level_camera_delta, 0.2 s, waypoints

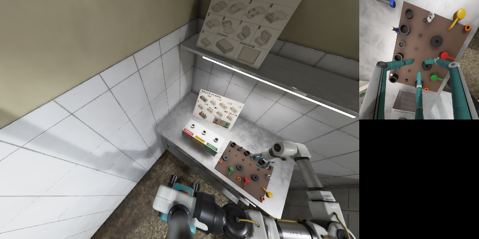R 573 941 220, 0 100 -1, -76 -1 -65, 37, tips 0 -25 200, 22 12 200, -21 13 199. Base. Camera 1097, -1 84 54, 100 1 0

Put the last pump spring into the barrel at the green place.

R554517462500500499499t500500500i500499500m500500500 B500500500
